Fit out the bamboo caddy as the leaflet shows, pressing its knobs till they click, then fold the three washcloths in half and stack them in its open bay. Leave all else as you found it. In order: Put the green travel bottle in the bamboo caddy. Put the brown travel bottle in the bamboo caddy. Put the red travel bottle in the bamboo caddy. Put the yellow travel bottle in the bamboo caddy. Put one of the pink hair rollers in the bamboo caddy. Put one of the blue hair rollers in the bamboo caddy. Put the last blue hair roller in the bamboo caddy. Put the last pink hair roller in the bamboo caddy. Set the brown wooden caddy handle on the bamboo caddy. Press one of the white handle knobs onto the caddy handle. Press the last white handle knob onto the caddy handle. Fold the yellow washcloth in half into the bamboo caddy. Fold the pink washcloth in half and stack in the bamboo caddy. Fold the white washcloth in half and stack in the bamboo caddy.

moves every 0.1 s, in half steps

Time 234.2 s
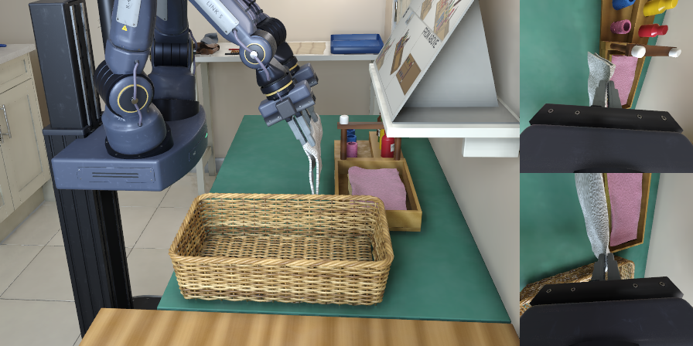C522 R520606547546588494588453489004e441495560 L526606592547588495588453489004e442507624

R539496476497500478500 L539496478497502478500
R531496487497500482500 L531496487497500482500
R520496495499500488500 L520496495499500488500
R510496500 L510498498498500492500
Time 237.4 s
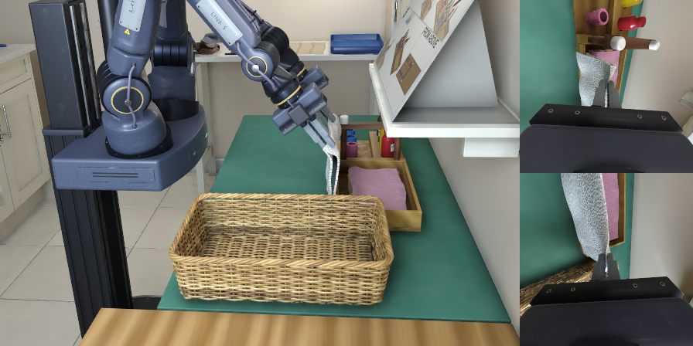C522 R531605544562578492578438490004e446497555 L536606589562578493578438490004e441513616

R554496498497502474500 L554492498495500474500
R560496499497500472500 L562494499495500472500
R562496495497500472500 L564496497497500472500
R566496495497500474500e547530482 L566496495497500472500
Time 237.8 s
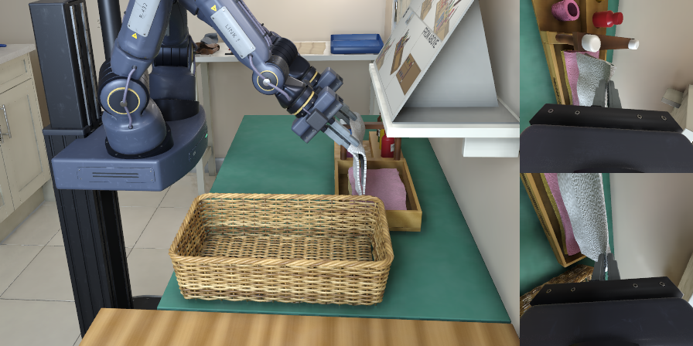C522 R544605543576565491564424491004e454502553 L550605588575565491564424492004e442521609

R568498495497500474500 L568498495497500474500
R568498493495500474500 L568500495497502474500
R568500495495500476500 L566500495495502476500
R564498495497500480500 L564498495497500480500
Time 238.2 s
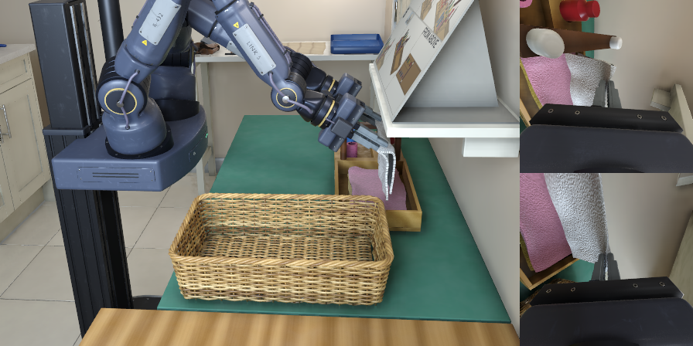C522 R560605541585551489550414494004e465509551 L565605586585551489551414494004e447533601

R560498495499500484500 L560498495499500484500
R560498493499500488500 L560498495499500486500
R556498494498500490500 L556498494498500490500
R552498496498500492500 L552500496498500492500
